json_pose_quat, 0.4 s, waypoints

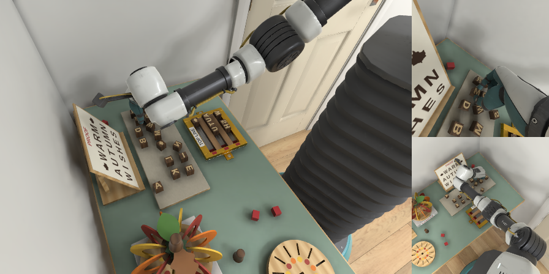R 440 -554 45, 0 0 -100, -38 -93 0, 6, tips 15 32 124, 16 62 125, 7 45 63, -10 42 56, -22 42 51. Base. Camera 707 -90 597, -50 -38 -78, -68 73 8
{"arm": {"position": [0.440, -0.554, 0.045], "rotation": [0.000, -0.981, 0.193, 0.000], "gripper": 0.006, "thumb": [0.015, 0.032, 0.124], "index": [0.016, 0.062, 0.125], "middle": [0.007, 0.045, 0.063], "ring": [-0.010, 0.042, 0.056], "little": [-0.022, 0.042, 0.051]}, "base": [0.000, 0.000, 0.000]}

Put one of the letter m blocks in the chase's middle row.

{"arm": {"position": [0.428, -0.537, 0.073], "rotation": [-0.002, -0.992, 0.126, 0.003], "gripper": 0.000, "thumb": [0.016, 0.043, 0.121], "index": [0.017, 0.052, 0.122], "middle": [0.007, 0.044, 0.064], "ring": [-0.010, 0.044, 0.055]}}
